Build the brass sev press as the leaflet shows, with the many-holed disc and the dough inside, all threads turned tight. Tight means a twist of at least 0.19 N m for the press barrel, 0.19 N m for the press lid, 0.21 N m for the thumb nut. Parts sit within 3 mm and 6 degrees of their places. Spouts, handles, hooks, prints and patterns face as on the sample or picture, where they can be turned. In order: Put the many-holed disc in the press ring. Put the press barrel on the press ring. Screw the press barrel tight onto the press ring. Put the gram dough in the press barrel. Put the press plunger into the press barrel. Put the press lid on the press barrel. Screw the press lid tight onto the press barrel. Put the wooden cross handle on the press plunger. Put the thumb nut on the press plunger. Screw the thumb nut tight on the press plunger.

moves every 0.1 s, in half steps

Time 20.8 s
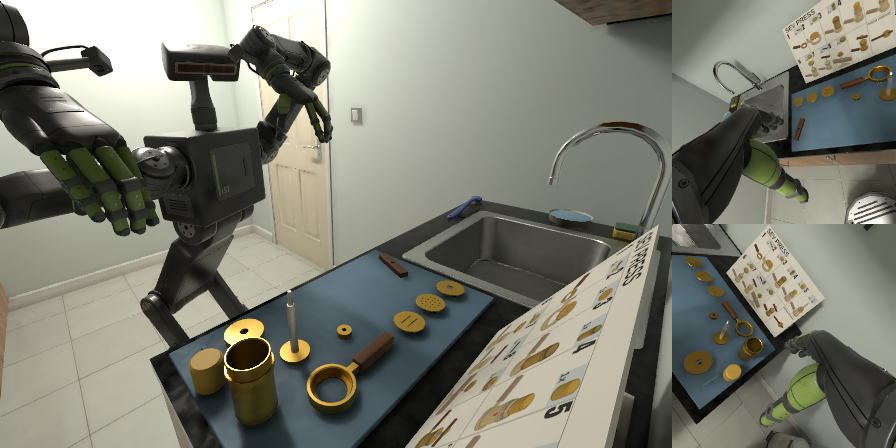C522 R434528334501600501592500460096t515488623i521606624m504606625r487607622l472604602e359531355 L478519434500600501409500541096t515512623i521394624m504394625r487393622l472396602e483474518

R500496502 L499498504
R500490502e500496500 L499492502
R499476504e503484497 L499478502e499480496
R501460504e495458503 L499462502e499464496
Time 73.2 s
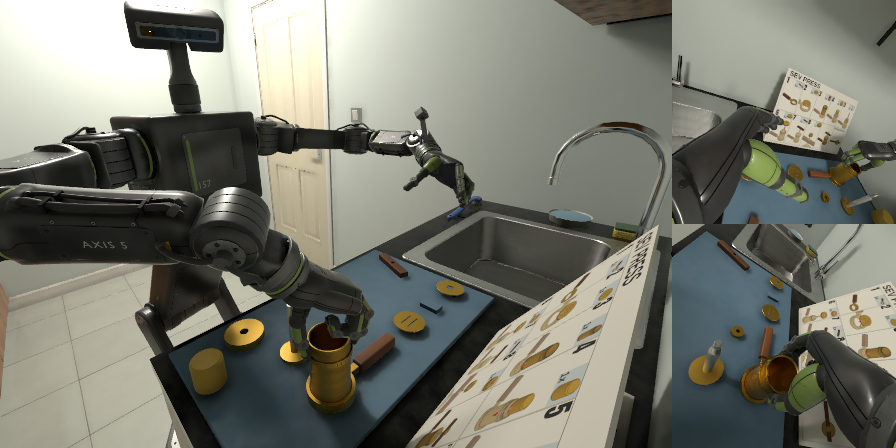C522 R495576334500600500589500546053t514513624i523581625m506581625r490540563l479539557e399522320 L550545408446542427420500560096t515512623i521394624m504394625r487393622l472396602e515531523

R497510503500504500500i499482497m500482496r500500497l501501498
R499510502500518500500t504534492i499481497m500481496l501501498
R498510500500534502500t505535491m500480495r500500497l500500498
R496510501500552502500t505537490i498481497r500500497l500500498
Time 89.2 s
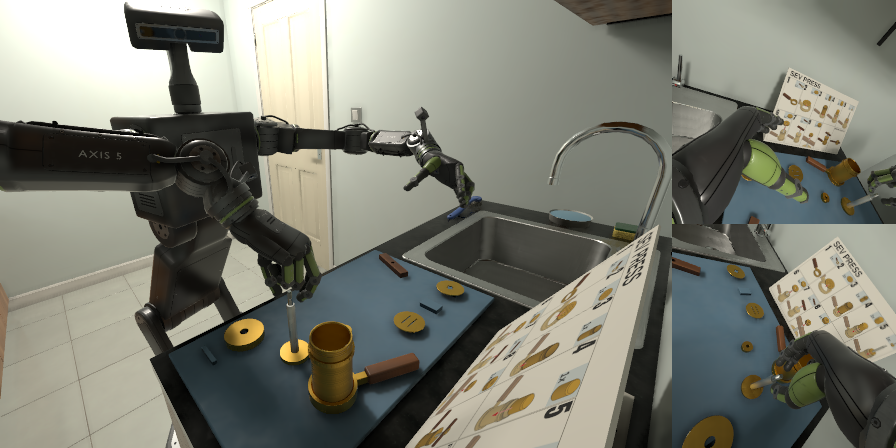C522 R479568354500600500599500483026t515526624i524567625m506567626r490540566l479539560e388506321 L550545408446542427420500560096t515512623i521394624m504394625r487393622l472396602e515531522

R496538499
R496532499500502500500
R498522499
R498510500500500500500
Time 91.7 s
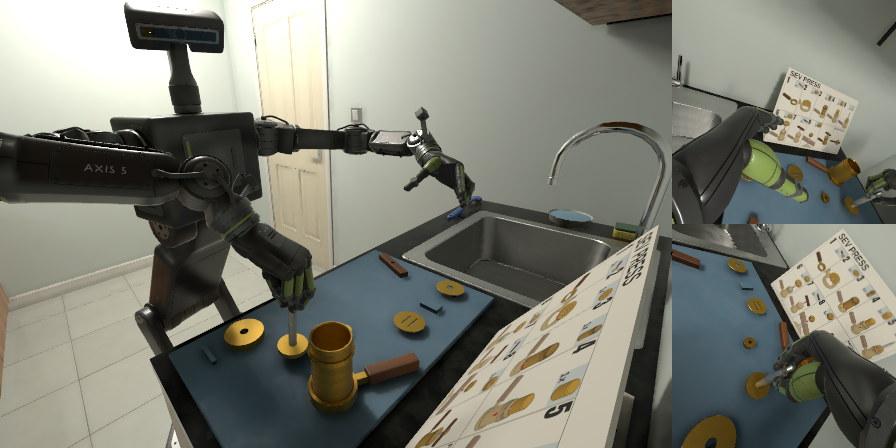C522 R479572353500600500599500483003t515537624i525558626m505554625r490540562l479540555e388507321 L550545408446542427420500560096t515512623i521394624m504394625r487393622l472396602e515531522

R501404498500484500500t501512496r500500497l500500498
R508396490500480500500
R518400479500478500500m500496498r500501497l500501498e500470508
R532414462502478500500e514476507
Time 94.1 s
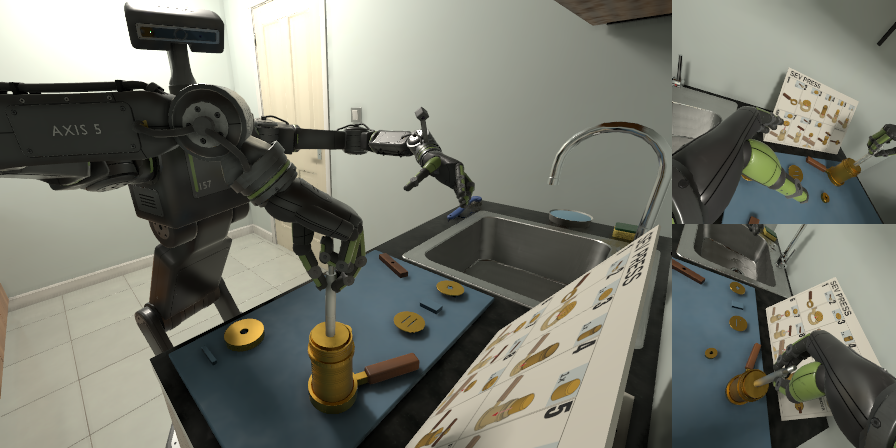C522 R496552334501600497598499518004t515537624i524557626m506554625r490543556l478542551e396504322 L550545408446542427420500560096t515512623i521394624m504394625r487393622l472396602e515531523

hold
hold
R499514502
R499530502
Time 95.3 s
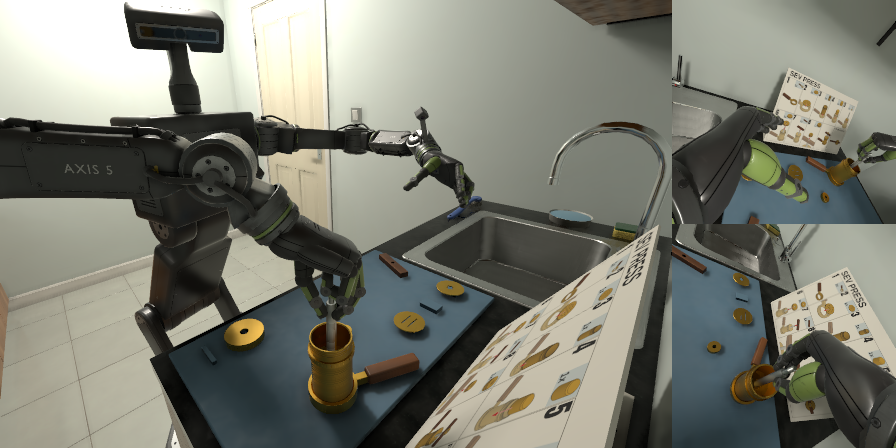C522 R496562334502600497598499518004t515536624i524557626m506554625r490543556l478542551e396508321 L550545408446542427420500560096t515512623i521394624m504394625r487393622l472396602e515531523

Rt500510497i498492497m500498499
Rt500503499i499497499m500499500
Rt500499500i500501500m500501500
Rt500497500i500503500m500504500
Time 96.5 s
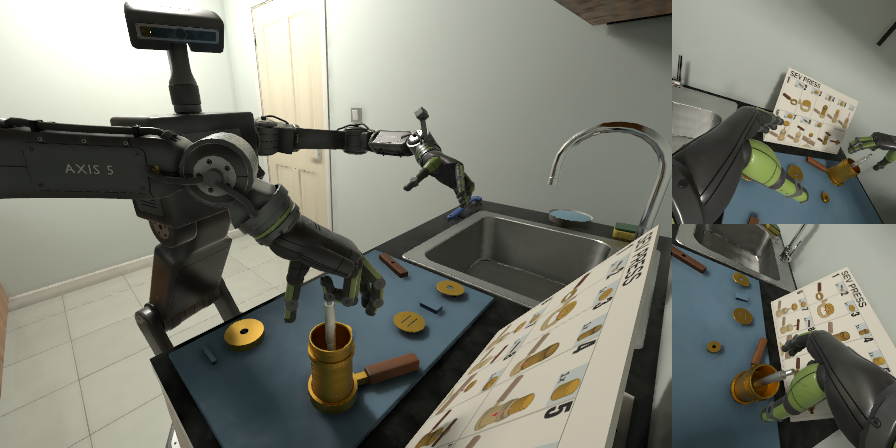C522 R496562334501600497598499518090t515493624i524598626m506599626r490541563l478540557e396508321 L550545408446542427420500560096t515512623i521394624m504394625r487393622l472396602e515531522

Rr500500502
Rr500500502
R498494500
R496476501500498500500l501499501
R495456503500494500500r500500501
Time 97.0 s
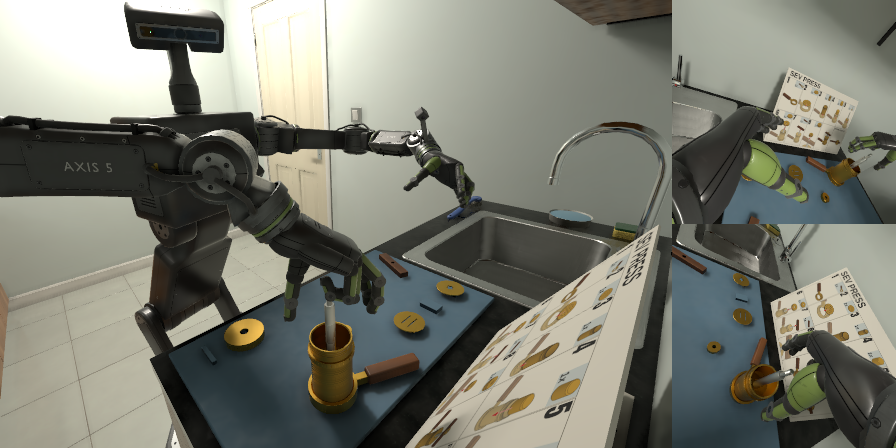C522 R496562334501600497598499518092t515493624i524600625m506601625r490540565l478540559e396507321 L550545408446542427420500560096t515512623i521394624m504394625r487393622l472396602e515531522

R479454515500482500500
R460468530500468502500
R442500542500460502500
R433532549502460501500
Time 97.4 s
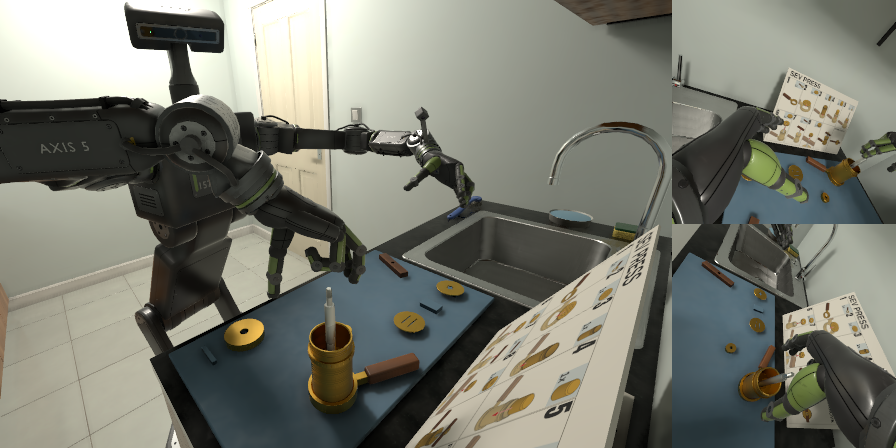C522 R489555340501600497592500538092t515493624i524600625m506601625r490540566l479539560e391508321 L550545408446542427420500560096t515512623i521394624m504394625r487393622l472396602e515531523

R432550551502460501500e459528493
R432554551500458502500e466524496
R432554551500458502500e470528497
R432554551502460501500e469530497
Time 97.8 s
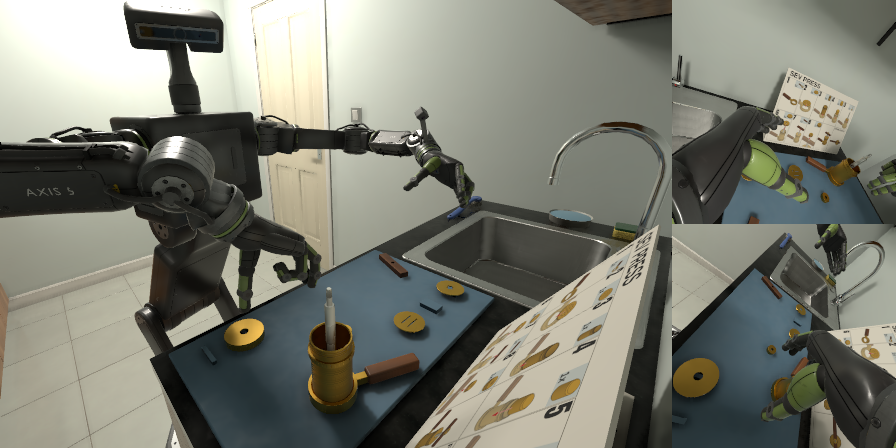C522 R476565349501600498579501561092t515493624i524600625m506601625r490540566l479539560e383514319 L550545408446542427420500560096t515512623i521394624m504394625r487393622l472396602e515531522

R432554551502460500500e475524500
R432554551500460500500
R435558548500460502500
R442562542500462502500
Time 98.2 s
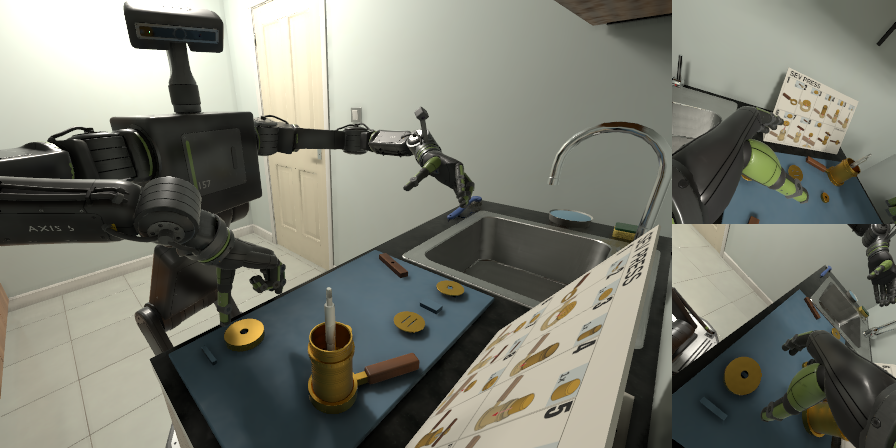C522 R460579361501600499554501584092t515493624i524600625m506601625r490540566l479539560e377519319 L550545408446542427420500560096t515512623i521394624m504394625r487393622l472396602e515531522

R460556530502468501500
R479544515502478501500
R491526506500488500500
R497508503500496500500
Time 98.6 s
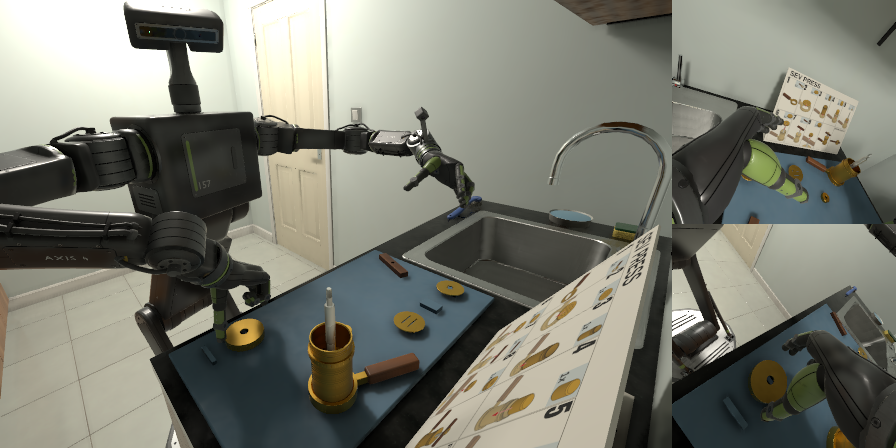C522 R454589365500600500539500592092t515493624i524600625m506601625r490540566l479539560e378523319 L550545408446542427420500560096t515512623i521394624m504394625r487393622l472396602e515531522

hold
hold
R498510500
R498524500
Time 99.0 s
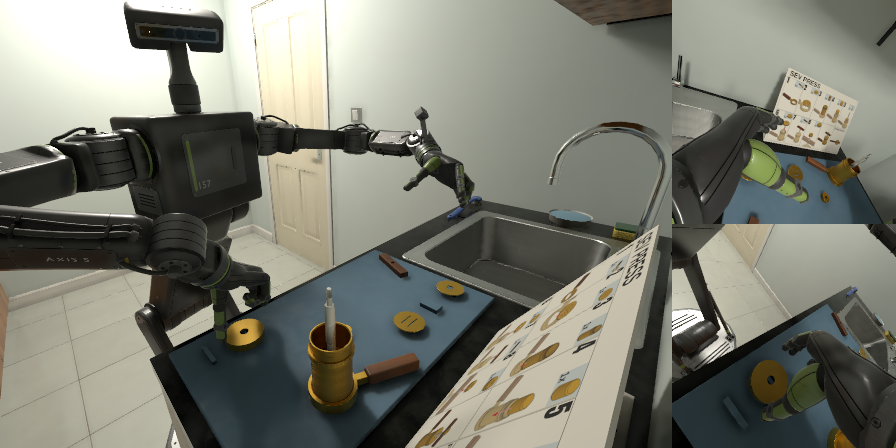C522 R454589365500600500538500592092t515493624i524600625m506601625r490540566l479539560e378523319 L550545408446542427420500560096t515512623i521394624m504394625r487393622l472396602e515531522

R496532501
R496530501
R496522501e510502500
R498514500
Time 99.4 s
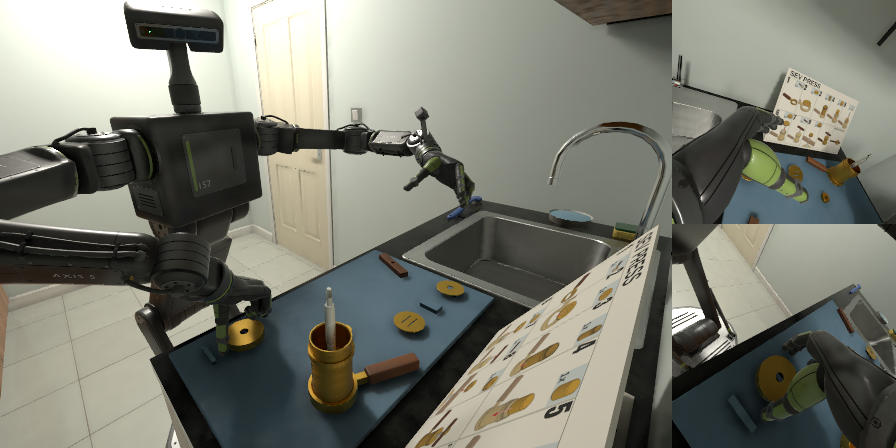C522 R454596365500600500538500592092t515493624i524600625m506601625r490540566l479539560e379525319 L550545408446542427420500560096t515512623i521394624m504394625r487393622l472396602e515531522

R498506500
hold
R498498500
hold
Rt500506500i500493500m500494500
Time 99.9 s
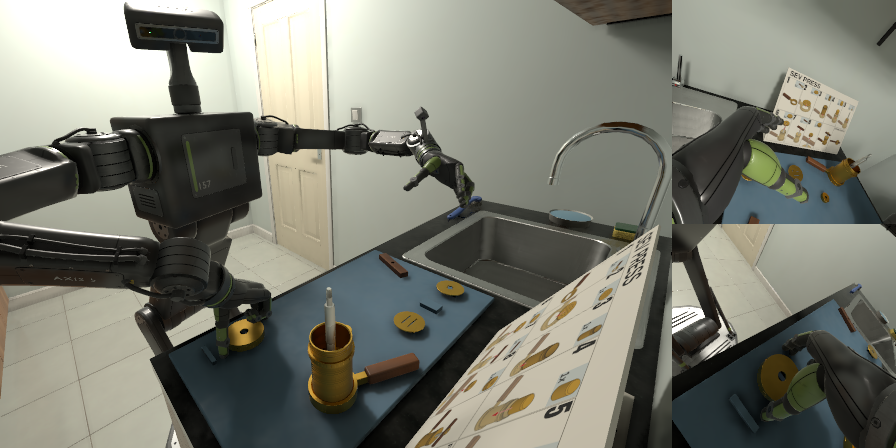C522 R454597365500600500538500592092t515494624i524600625m506601625r490540566l479539560e379525319 L550545408446542427420500560096t515512623i521394624m504394625r487393622l472396602e515531522

R498498500t500512500i500487500m500488500
R498500500t500512500i500488500m500488500
Rt500511500i500490500m500488500
Rt500504500m500495500
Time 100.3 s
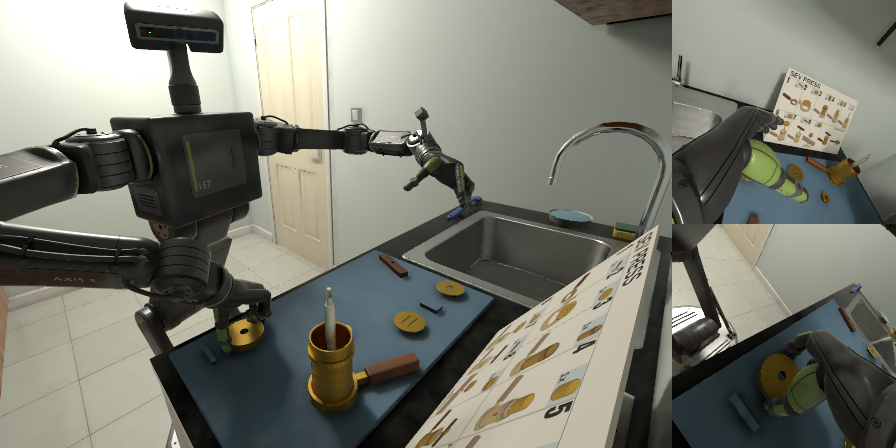C522 R454597365500600500538500592067t515505624i524587625m506588625r490540566l479539560e379525319 L550545408446542427420500560096t515512623i521394624m504394625r487393622l472396602e515531522

Rt500499500i500499500m500495500
Rt500507500i500497500m500497500r500500499
Rt501520499i499491500m500492499r500500497l500500498
Rt501533496i499485499m500486498l501500497
Rt502534495i499484499m500484497r500500497
R498498500t502534495i499482499m499483497r500500497l501501497
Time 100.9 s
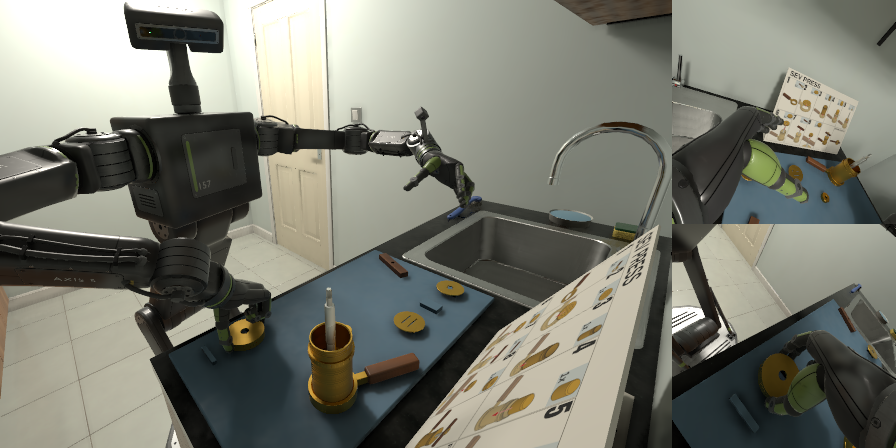C522 R454598365500600500538500592064t515508625i524586625m507587625r490540563l479539557e379525319 L550545408446542427420500560096t515512623i521394624m504394625r487393622l472396602e515531522

R498494500r500500497
R498486500r500500497l500500498
R500472500i498483498r500500497l500500498
R504456499
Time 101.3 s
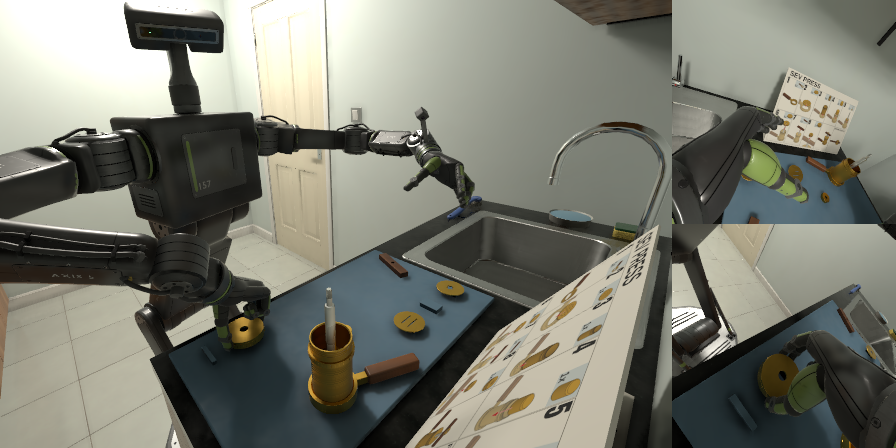C522 R454596365500600500538500592064t515507625i524585626m506586625r490540560l479539555e379525319 L550545408446542427420500560096t515512623i521394624m504394625r487393622l472396602e515531522

R518434488500498500500t502534494m500484497r500501497l500501498
R532418478
R544418469500498500500
R551422463500498500500t502532495r500501499l500501498e543470500
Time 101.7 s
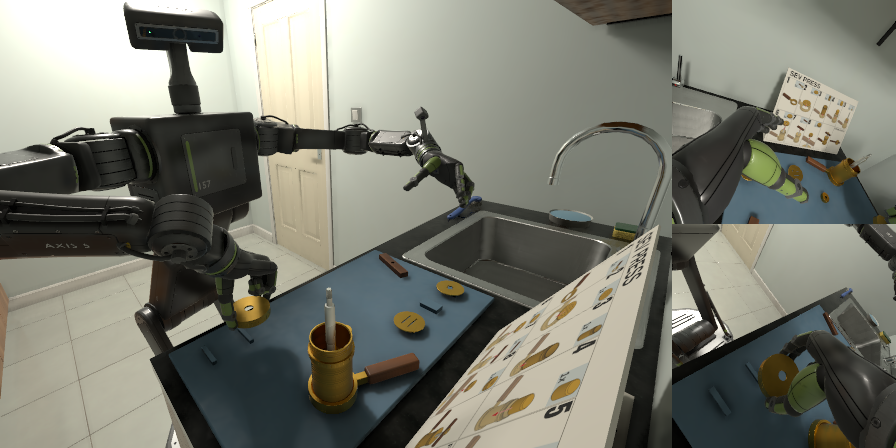C522 R459582361500600500537500593064t515507625i523585625m506587625r490541558l479540553e382521319 L550545408446542427420500560096t515512623i521394624m504394625r487393622l472396602e515531522

R554424461500496500500e548470501
R556424458t502530495i499484498m500485497r500501499e554472504
R554426459500498500500t501529496i499485499r499501499e553472506
R554428461500498500500m500486498r499501499l500501500
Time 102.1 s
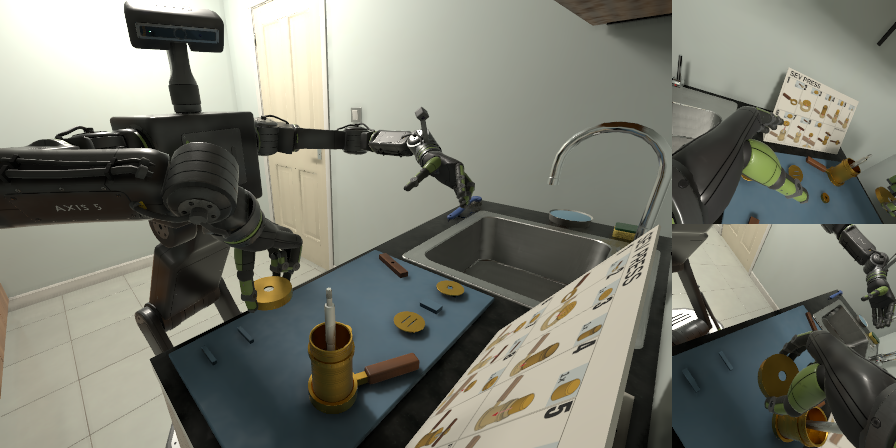C522 R473564351500600501535500594064t515507625i524585625m506586625r490542556l478541551e392514320 L550545408446542427420500560096t515512623i521394624m504394625r487393622l472396602e515531522

R554426461t501528496i499486499m500487498
R554426459498496499500t501527497i499487499
R556426458r500501500
R556432460500498500500m500488498
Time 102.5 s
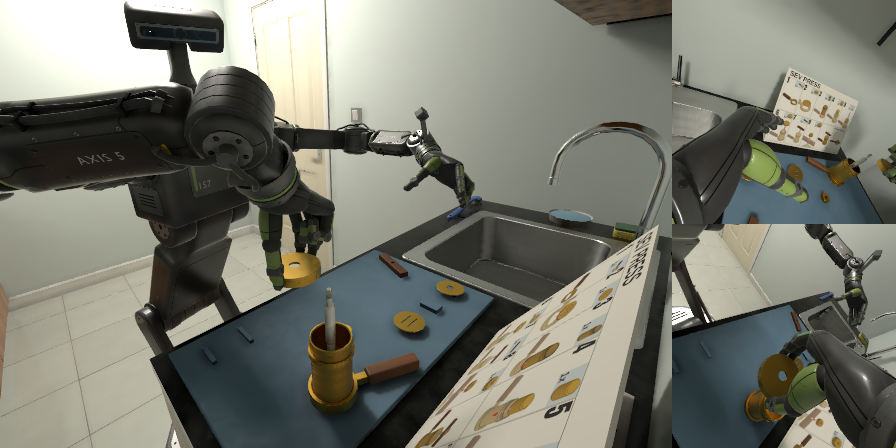C522 R485549342500600500533500594064t515507625i524585625m506586625r490543556l478542551e406509323 L550545408446542427420500560096t515512623i521394624m504394625r487393622l472396602e515531523

R556456458500498500500e584478534
R552486459
R533518474498498499500t501528496i499486499m500487498
R510536489
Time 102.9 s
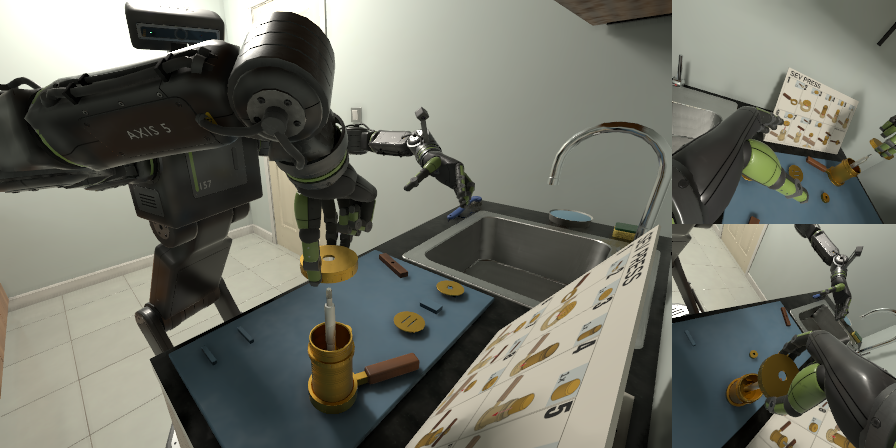C522 R496545335500600500532500595064t515507625i524585625m506586625r490543556l478542551e420507329 L550545408446542427420500560096t515512623i521394624m504394625r487393622l472396602e515531523

R497528497t501529496i499485499m500486498
hold
hold
hold
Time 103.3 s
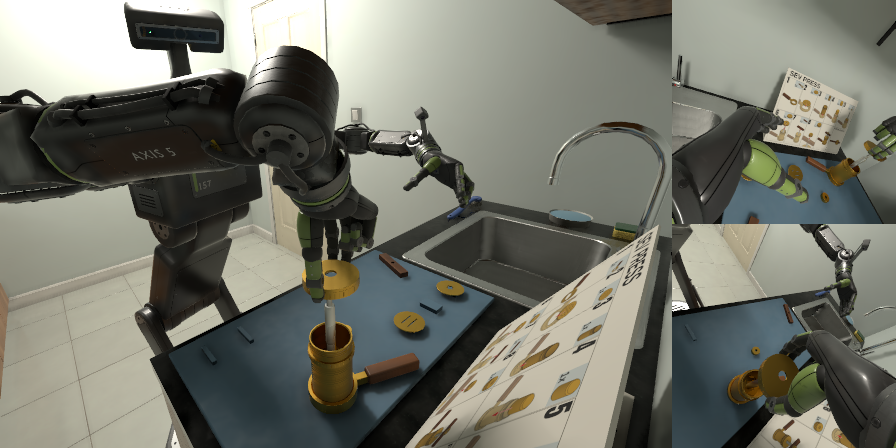C522 R496549334500600500531500595064t515507624i524585625m506586625r490543556l478542551e420509328 L550545408446542427420500560096t515512623i521394624m504394625r487393622l472396602e515531523

R497504503
R495510503
R492514502
R492514500
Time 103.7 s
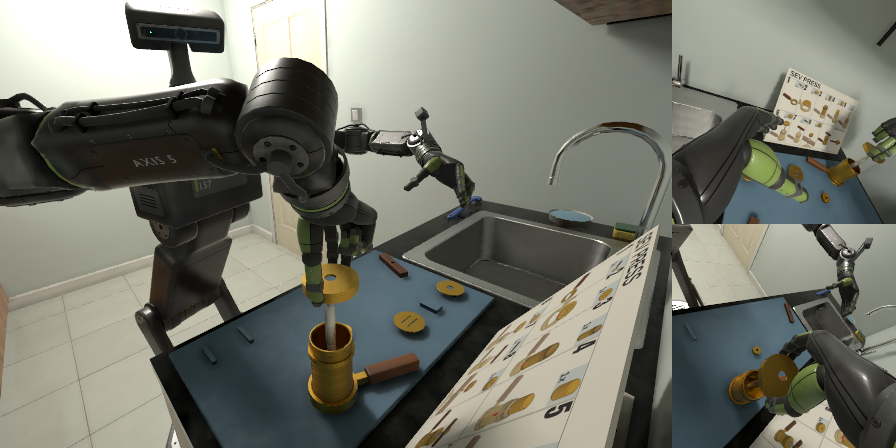C522 R496551334500600500531500595064t515507624i524585625m506586625r490543556l478542551e419510328 L550545408446542427420500560096t515512623i521394624m504394625r487393622l472396602e515531523

R494514501
R496512501
R499514502t502528497i498486499m500487498
R499516502
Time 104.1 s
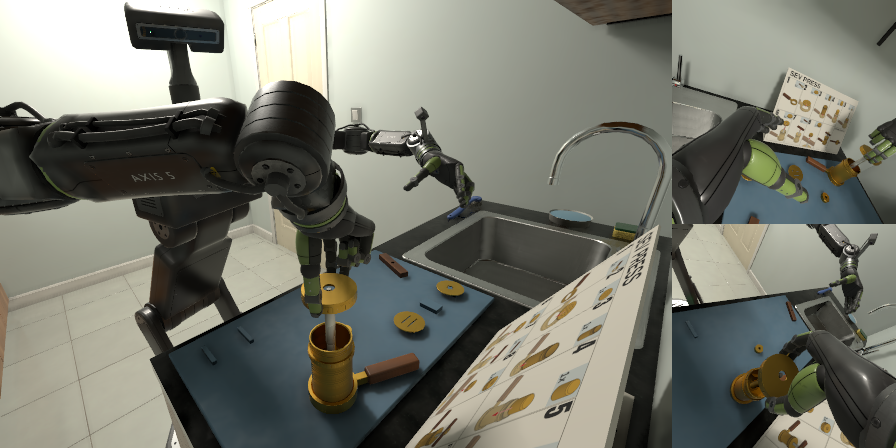C522 R496555334500600500532500595064t515507624i524585625m506586625r490543556l478542551e419512327 L550545408446542427420500560096t515512623i521394624m504394625r487393622l472396602e515531523

R497516503
R496512501
Rt502530496i499485499m500486497
R498500500
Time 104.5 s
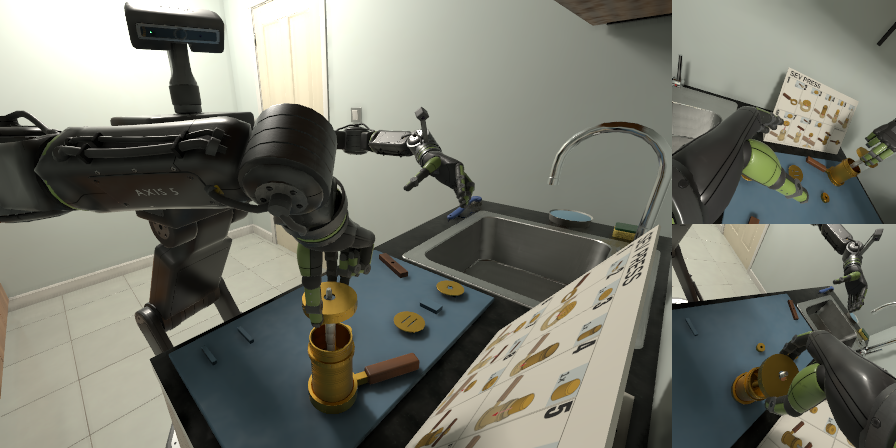C522 R496558334500600500531500595064t515507625i523585625m506586625r490543556l478542551e418514327 L550545408446542427420500560096t515512623i521394624m504394625r487393622l472396602e515531523

Rt502531495i499484499m500485497
hold
hold
R496506501e509496502
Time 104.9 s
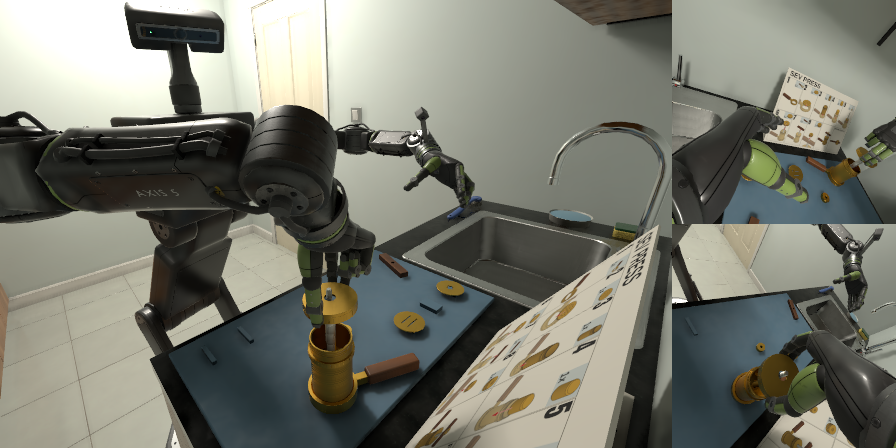C522 R496558334500600500532500595064t515507624i524585625m506586625r490543556l478542551e418514327 L550545408446542427420500560096t515512623i521394624m504394625r487393622l472396602e515531523

R497516503502500500500t501529496i498485499m500486498
R497522503t501527497i498486499m500487498
R496528501t501525497i499487499m500488498
R496530501t501524497i499488499m501489498
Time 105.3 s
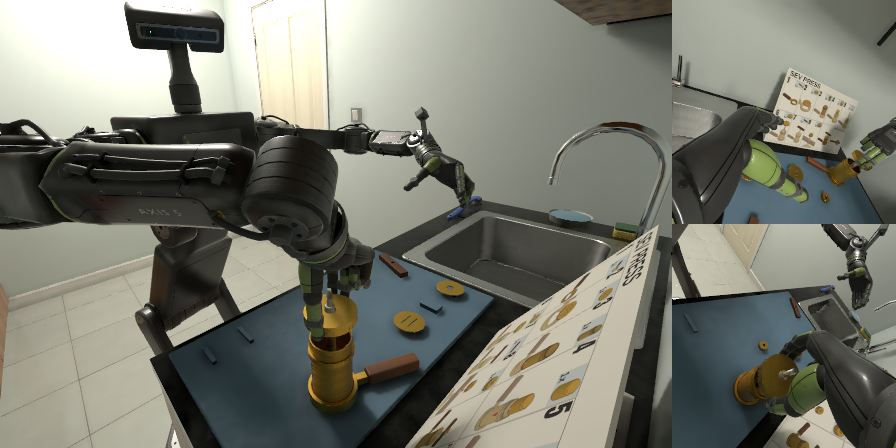C522 R496564335500600501532499595064t515507624i523585625m506586625r490543556l478542551e418515327 L550545408446542427420500560096t515512623i521394624m504394625r487393622l472396602e515531523

R496532501
R498530500t501525497i499487499m500488498
R498528500
R498522500
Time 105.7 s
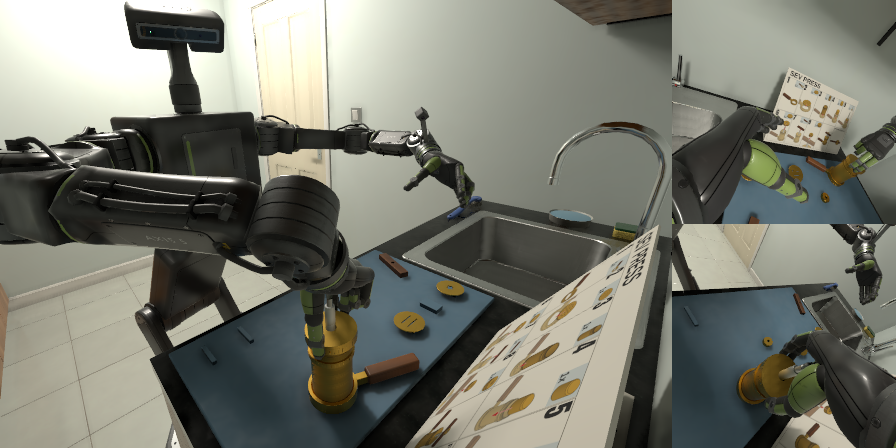C522 R496571334500600501531499595064t515507624i524585625m506586625r490543556l478542551e418519326 L550545408446542427420500560096t515512623i521394624m504394625r487393622l472396602e515531523

R496514501
R496508501
hold
hold
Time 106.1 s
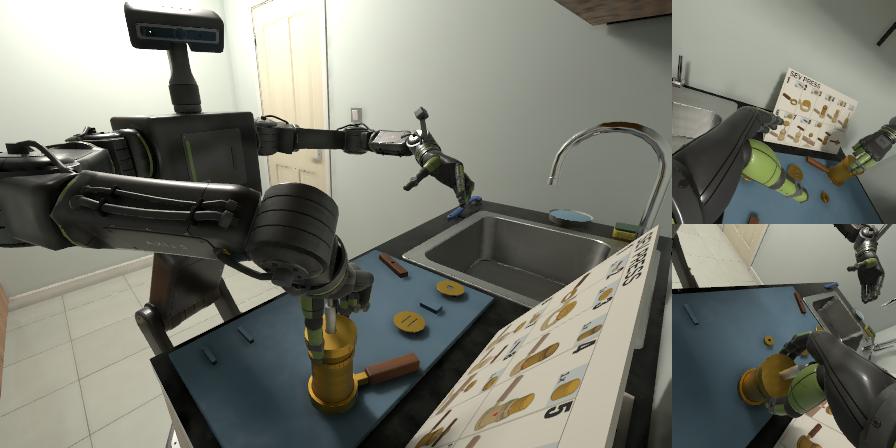C522 R496572335501600501532499595064t515507624i524585625m506586625r490543556l478542551e418520326 L550545408446542427420500560096t515512623i521394624m504394625r487393622l472396602e515531523

R498504500500518502500
R498504500500542502500t501524498i498488499m500489498e466492485
R496504499500572500500
R496504499500594500500
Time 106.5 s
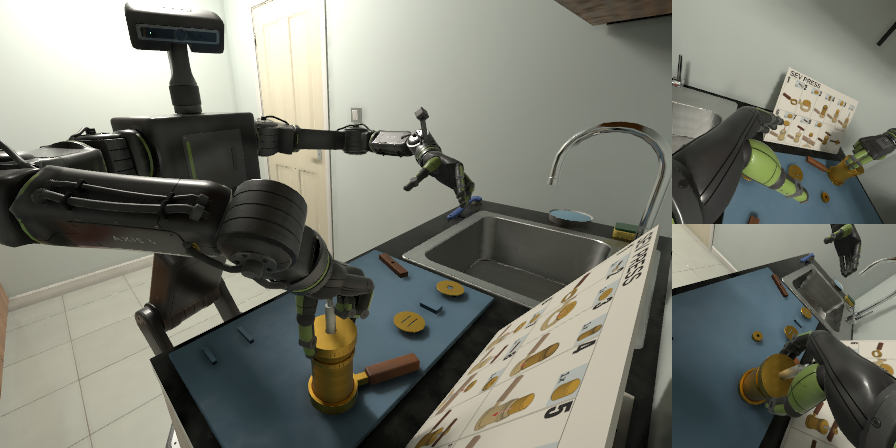C522 R496572335500600500565500576064t515507624i523586625m506587625r490543556l478542551e410518323 L550545408446542427420500560096t515512623i521394624m504394625r487393622l472396602e515532522

R496504501500596500500e430470483
R496504501500584500500e454454494
R496504501500578500500t502526497i499487499m500487498
R496504501502570500500t502527497i499486499e487448507
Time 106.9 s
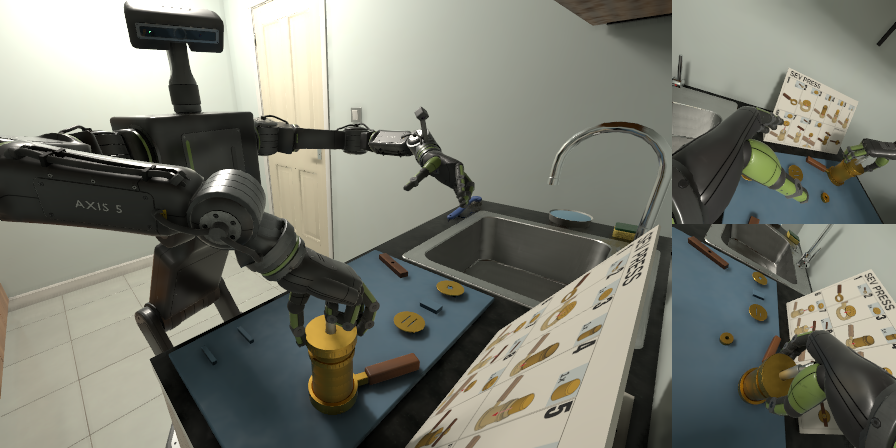C522 R496572335500600500597500525064t515507624i523586625m506587625r490543556l478542551e399509321 L550545408446542427420500560096t515512623i521394624m504394625r487393622l472396602e515531522

R496504501502564500500
R495504503500562500500e507462511
R495506503500566502500e509490504
R494506501500570502500e519508502
